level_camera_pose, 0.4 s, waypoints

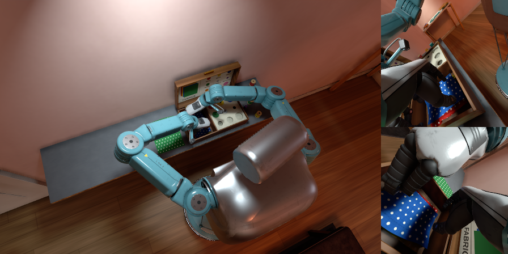R 96 1069 521, -9 97 20, -91 0 -42, 30, tips 15 15 124, 15 78 126, 6 43 74. L 151 1066 424, 0 100 0, -88 0 -48, 30, tips 15 -16 124, 15 -78 126, 7 -44 74. Base. Camera 1136, 8 92 38, 100 -9 0
R524767380491597520409500458030t500500500i500500500m500500500 L538767356500600500412500452030t500500500i500500500m500500500 B500500500

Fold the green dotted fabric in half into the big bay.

R521747377491598520408500461031 L534746352500600500411500455030
